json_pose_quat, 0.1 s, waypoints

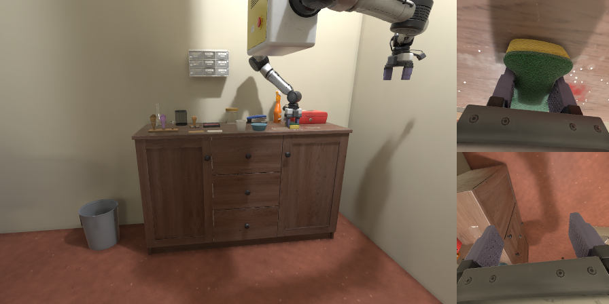R 626 55 1097, 0 0 -100, 0 -100 0, 94. L 286 428 819, -1 0 -100, 100 -4 -1, 46. Base. Camera -368 -985 1067, 16 95 -27, 99 -17 0
{"right": {"position": [0.626, 0.055, 1.097], "rotation": [0.000, -1.000, 0.000, 0.000], "gripper": 0.094}, "left": {"position": [0.286, 0.428, 0.819], "rotation": [0.004, -0.722, -0.692, 0.002], "gripper": 0.046}, "base": [0.000, 0.000, 0.000]}

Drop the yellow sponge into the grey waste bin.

{"right": {"position": [0.627, 0.054, 1.097]}, "left": {"position": [0.326, 0.426, 0.819], "rotation": [-0.002, -0.722, -0.692, 0.000], "gripper": 0.044}}
